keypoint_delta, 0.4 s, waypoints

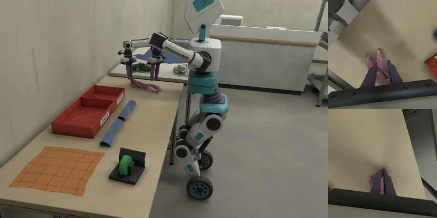R -235 719 2133, 10 99 -9, 67 0 74, 9. L -41 658 1959, -7 100 6, -67 0 -74, 34. Base. Camera 770, 2 42 91, 100 -5 0

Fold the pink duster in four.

R500504500480500478520500523 L508522498503501490514502493 B500500500
